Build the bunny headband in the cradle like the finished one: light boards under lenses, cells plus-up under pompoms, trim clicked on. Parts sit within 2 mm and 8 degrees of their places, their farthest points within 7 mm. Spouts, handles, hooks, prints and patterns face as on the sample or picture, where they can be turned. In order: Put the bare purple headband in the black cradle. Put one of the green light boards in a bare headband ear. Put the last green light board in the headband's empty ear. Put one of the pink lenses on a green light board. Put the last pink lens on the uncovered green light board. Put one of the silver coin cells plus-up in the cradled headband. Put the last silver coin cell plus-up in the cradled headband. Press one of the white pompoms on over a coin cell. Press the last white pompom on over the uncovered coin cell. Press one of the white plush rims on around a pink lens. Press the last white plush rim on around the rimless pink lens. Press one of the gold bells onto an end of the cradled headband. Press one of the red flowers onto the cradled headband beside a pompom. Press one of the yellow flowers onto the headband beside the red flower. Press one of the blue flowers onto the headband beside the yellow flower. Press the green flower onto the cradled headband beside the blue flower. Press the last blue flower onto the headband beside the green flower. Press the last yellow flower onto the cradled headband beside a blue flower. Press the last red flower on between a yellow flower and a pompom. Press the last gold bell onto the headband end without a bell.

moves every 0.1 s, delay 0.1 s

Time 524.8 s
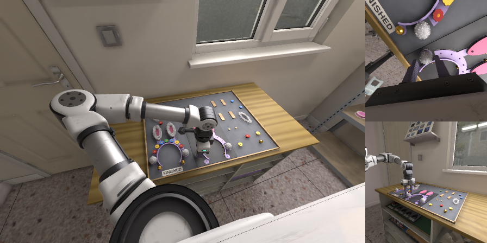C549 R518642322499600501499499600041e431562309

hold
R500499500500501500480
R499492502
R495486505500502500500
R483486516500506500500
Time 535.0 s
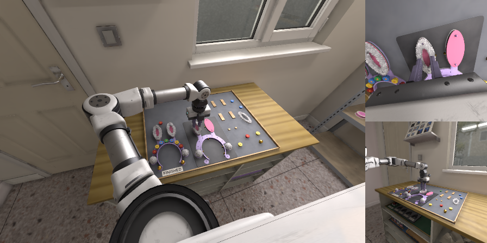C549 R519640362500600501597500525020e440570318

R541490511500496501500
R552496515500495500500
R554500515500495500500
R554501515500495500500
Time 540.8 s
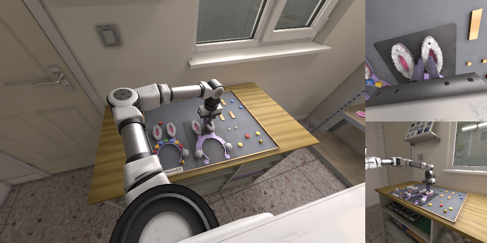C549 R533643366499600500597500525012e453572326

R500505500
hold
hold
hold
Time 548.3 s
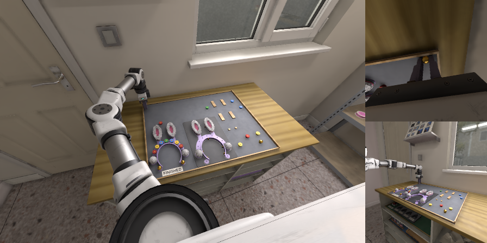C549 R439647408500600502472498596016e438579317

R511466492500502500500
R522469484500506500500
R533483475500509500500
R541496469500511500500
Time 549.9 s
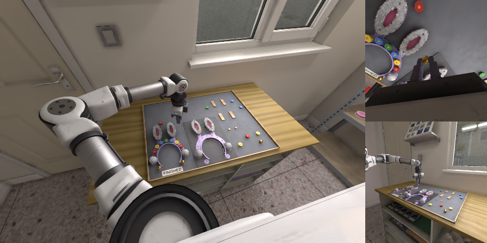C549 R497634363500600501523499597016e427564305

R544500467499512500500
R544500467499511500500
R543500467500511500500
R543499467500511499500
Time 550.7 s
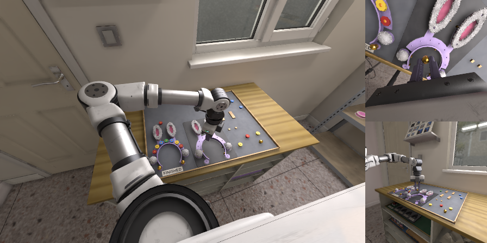C549 R532634335499600500553500585016e444562320

R543507467500511499500
R537511471500510499500
R528513478499507500500
R517510487499504500500
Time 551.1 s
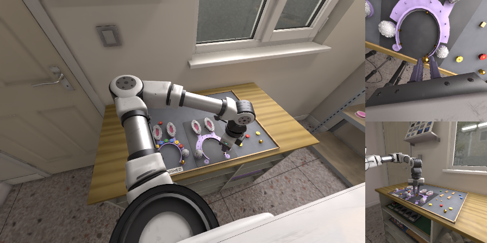C549 R549637321500600500565500576016e460563328

R508505495500502500500
hold
R499500500
hold
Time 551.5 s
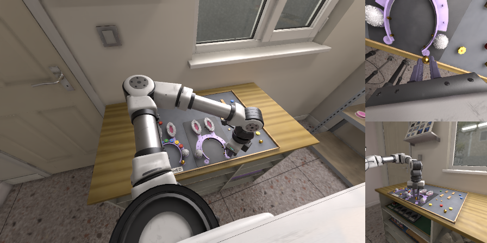C549 R554639318499600500568501573016e466564330

R500505500
R501514501
R501518501
R500514501
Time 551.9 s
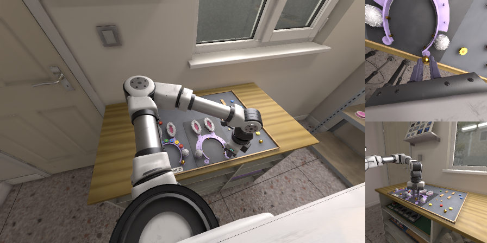C549 R554642318499600500568501573016e466566331

R500508500
R500505500
R500505499
R500508499
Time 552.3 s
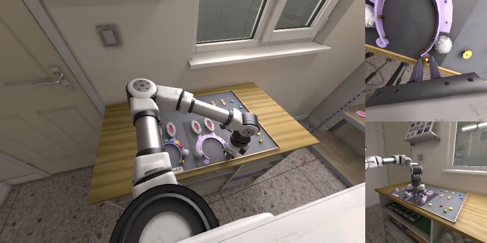C549 R554646318499600500568501573016e467568331

R500511499
R500513499
R500512499
hold
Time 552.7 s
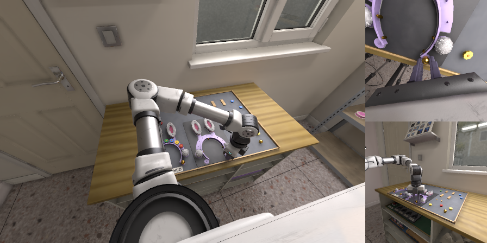C549 R554648319499600501568500573018e467568332

R500506499
R500500499
R500496499
R500496500
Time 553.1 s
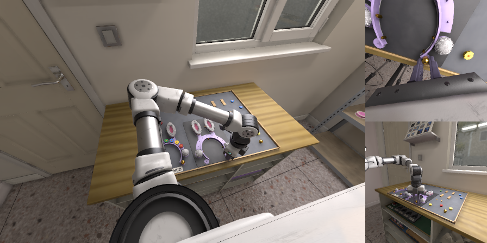C549 R554648318499600500568500573016e467568331

hold
hold
R500500500501500500500
hold
hold
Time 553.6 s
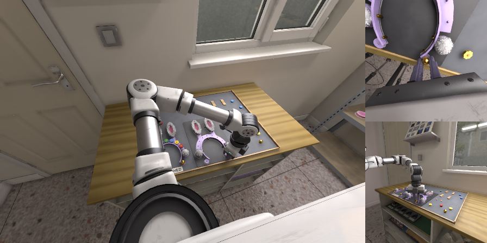C549 R554647318499600500568500573016e467568331

R500499500500500500510
R500499500500500500509
hold
hold
hold
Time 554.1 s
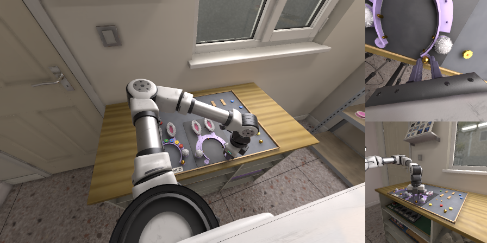C549 R554647318500600500568500573025e467568331

hold
hold
R500494500
R499485501
R491477506500501500500
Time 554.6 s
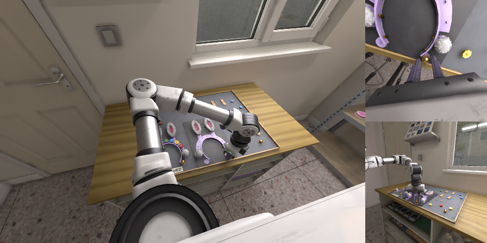C549 R554645318500600500568500573025e467567331

R479474513500503500500
R467480521500505500500e462493483
R459491526500506500500e455499479
R454498529500506500500e457504477
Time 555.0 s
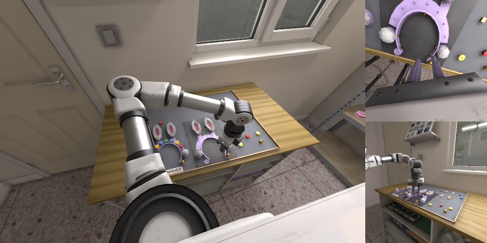C549 R544636325500600500572500569025e457563327

R453500529500507500500e459503475
R453501529500507500500
R453501529500507501500
R453500530501507501500
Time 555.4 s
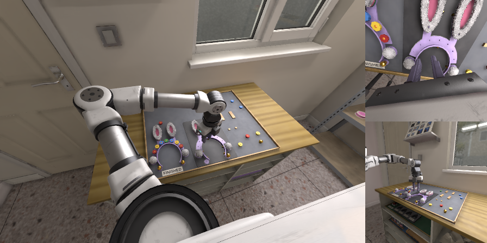C549 R525636337500600500578500562025e439564317

R453500529501507500500
R453501529500507500500
R453501529500507501500
R454501529500507501500
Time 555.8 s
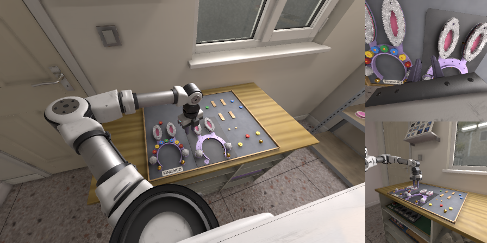C549 R505636349500600500584500554025e428565306

R454500529500507500500
R453500529500507500500
R453501529501507500500
R454503529501507501500
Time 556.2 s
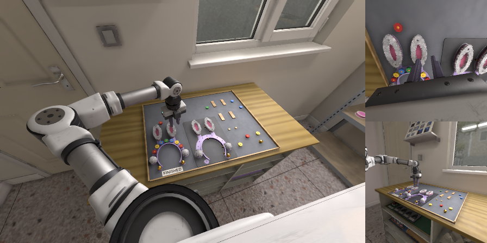C549 R486636361500600500589500545025e422567299

R454506528500507501500
R461508524500506500500
R471509518500504500500
R483507510501503501500
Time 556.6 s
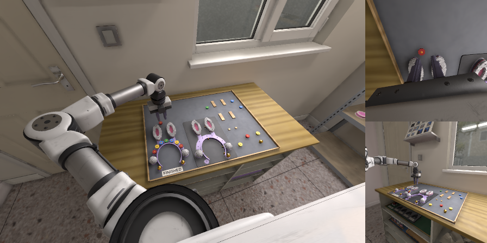C549 R469638372500600500593500537025e419570297

R493503504
R499500501
hold
hold
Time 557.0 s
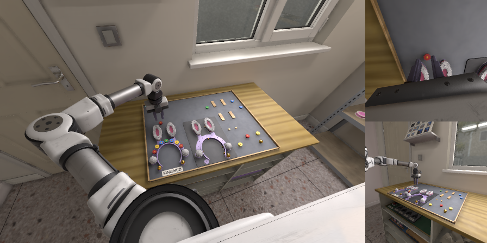C549 R466640374499600501594500535025e419571297

hold
R501506500500500500503
R501512500
R501515500
R501515499
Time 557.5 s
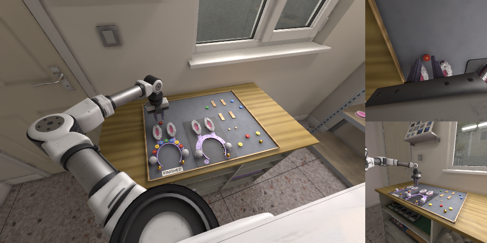C549 R466642374499600501594500535029e419572297

R501515499
R500513500
R500508500
hold
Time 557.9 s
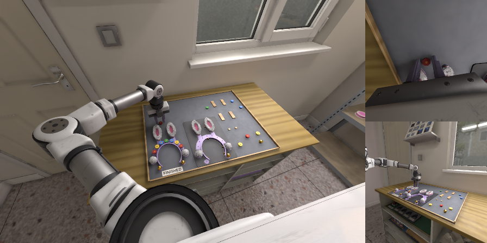C549 R466648374499600501594500535028e419575298

hold
hold
R500500500499500499471
hold
